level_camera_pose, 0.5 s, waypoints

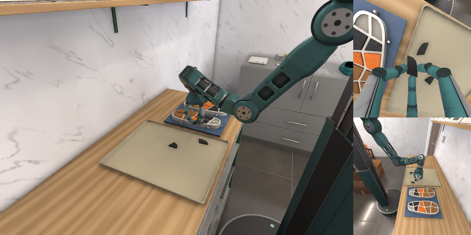R 97 523 846, 3 100 -9, -56 -6 -82, 23, tips 0 -20 152, 18 11 152, -15 9 152. Base. Camera 622, 0 51 86, 100 -1 0
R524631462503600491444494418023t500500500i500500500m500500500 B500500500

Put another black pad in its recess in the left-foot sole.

R545637480486599497433488427008t500504499i494495497m504498499
